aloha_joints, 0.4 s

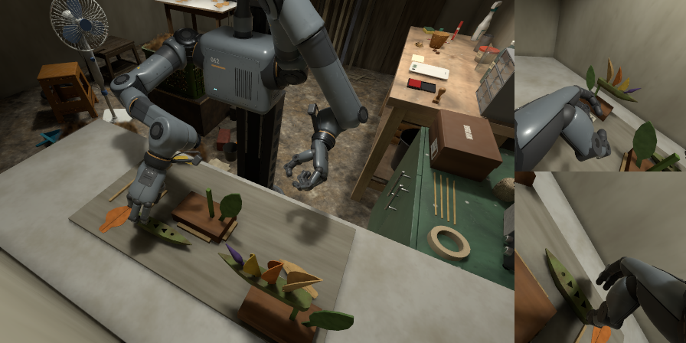R joints 72 25 -68 90 35 -88 58, 636 42 114, 8 -29 -95, 98 22 1, 50, tips 17 13 124, 27 80 125, 6 80 125, -13 40 67. L joints 145 27 132 138 -58 -76 -69, 430 362 202, 65 -56 -52, -64 -76 2, 14, tips 17 -25 108, 26 -67 109, 6 -44 75, -13 -40 66. Torso joints 614. Base. Camera 879 477 691, -64 -30 -71, -46 89 4
[2.525, 0.466, 2.308, 2.412, -1.005, -1.324, -1.207, 0.14, 0.017, -0.025, 0.108, 0.026, -0.067, 0.109, 0.006, -0.044, 0.075, -0.013, -0.040, 0.066, 1.264, 0.437, -1.191, 1.568, 0.612, -1.536, 1.010, 0.52, 0.017, 0.013, 0.124, 0.027, 0.080, 0.125, 0.006, 0.080, 0.125, -0.013, 0.040, 0.067, 0.614, 0.000, 0.000, 0.000]

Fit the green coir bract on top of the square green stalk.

[2.525, 0.465, 2.308, 2.413, -1.005, -1.324, -1.207, 0.15, 0.017, -0.025, 0.108, 0.026, -0.068, 0.109, 0.006, -0.044, 0.075, -0.013, -0.040, 0.066, 1.281, 0.349, -1.218, 1.425, 0.596, -1.640, 1.116, 0.52, 0.017, 0.013, 0.124, 0.027, 0.080, 0.125, 0.006, 0.081, 0.125, -0.013, 0.040, 0.066, 0.614, 0.000, 0.000, 0.000]
